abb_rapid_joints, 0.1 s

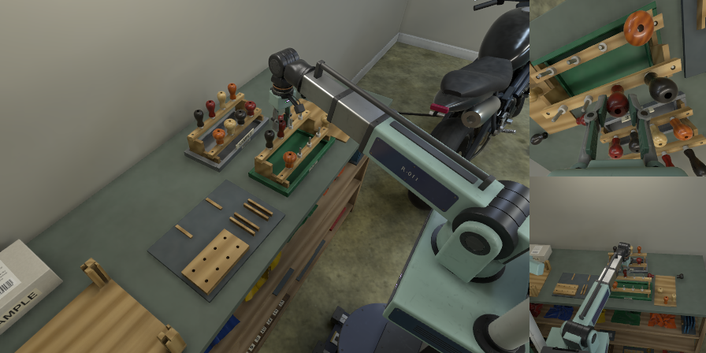R joints 14 97 100 100 0 -97 6, 685 -159 1030, 1 1 -100, 34 94 1, 34. Torso joints 685. Base. Camera 210 593 1732, 40 -55 -74, -81 -58 -1
MoveAbsJ [14.2,97.2,99.6,99.6,0.5,-96.9,5.5], vmax, fine, tool0;
g_MoveTo 33.5;
Set_torso [685.1];
Set_base [0.0,0.0,0.0];

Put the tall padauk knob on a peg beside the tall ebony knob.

MoveAbsJ [14.3,97.1,100.2,100.2,0.8,-97.2,5.4], vmax, fine, tool0;
g_MoveTo 45.7;
Set_base [-0.3,0.0,0.0];
